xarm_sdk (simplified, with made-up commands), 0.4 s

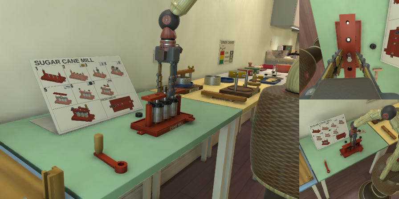R 506 228 150, 0 0 -100, 100 7 0, 45. Base. Camera -101 991 355, 65 -72 -25, -73 -68 3
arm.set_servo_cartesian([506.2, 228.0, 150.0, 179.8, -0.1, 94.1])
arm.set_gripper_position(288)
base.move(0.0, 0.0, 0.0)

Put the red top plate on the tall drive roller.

arm.set_servo_cartesian([505.6, 228.0, 141.0, 179.9, 0.0, 94.0])
arm.set_gripper_position(217)
base.move(0.1, 0.0, 0.0)
